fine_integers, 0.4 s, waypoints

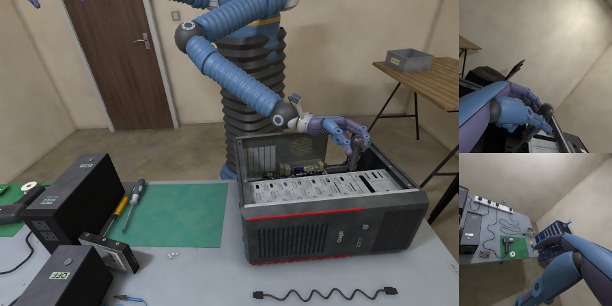R 871 11 627, 0 0 -100, 100 0 0, 116, tips 15 -27 139, 23 111 142, 6 111 142, -11 112 137. L 494 877 237, 44 88 -18, 89 -45 -6, 29, tips 15 -20 145, 24 -63 142, 7 -63 141, -10 -36 58. Camera 1057 1096 598, -50 -67 -55, -76 64 -9
87085,1079,62691,22175,22195,23,11620,1503,-2702,13872,2305,11072,14223,606,11098,14214,-1055,11152,13746,49425,87729,23674,-17197,-9988,-13806,2852,1453,-1950,14547,2364,-6321,14191,676,-6283,14147,-957,-3598,5814

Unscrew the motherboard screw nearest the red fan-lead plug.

87093,1163,62701,22169,22192,10,11620,1502,-2701,13873,2305,11069,14224,607,11094,14215,-1056,11148,13747,49379,87844,23350,-15661,-11369,-12520,1400,1170,-4323,14445,2154,-4927,13693,599,-4921,13533,-960,-3600,5808
